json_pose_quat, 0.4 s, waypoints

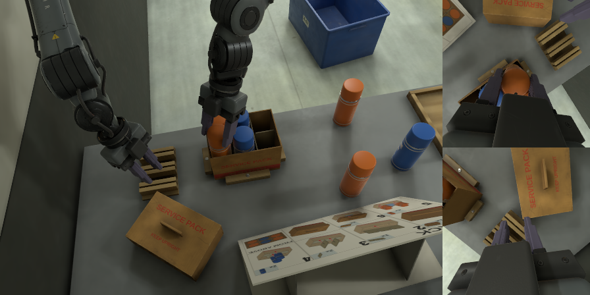R 650 -308 145, 21 27 -94, 78 -62 0, 30. L 598 -140 173, 26 -27 -93, -71 -70 1, 50. Base. Camera 1050 -126 819, -54 -1 -84, 14 98 -10
{"right": {"position": [0.650, -0.308, 0.145], "rotation": [0.077, -0.887, -0.429, -0.156], "gripper": 0.030}, "left": {"position": [0.598, -0.140, 0.173], "rotation": [0.077, 0.906, -0.378, 0.175], "gripper": 0.050}, "base": [0.000, 0.000, 0.000]}

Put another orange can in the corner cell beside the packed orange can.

{"left": {"position": [0.598, -0.139, 0.148], "rotation": [0.077, 0.906, -0.378, 0.176], "gripper": 0.041}}
